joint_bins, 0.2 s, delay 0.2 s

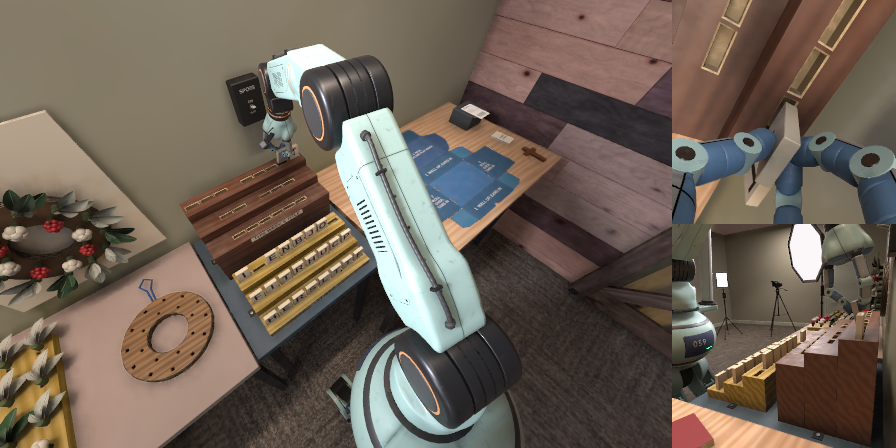R joints 12 44 63 5 53 -15, 673 -131 257, 25 0 -97, 97 1 25, 5, tips 0 -14 145, 5 7 143, -5 7 143. Torso joints 287. Base. Camera 29 164 790, 46 -37 -80, -63 -78 0

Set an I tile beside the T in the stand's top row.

128 129 129 128 126 128 38 128 128 128 128 128 128 128 128 128 128 128 128 128
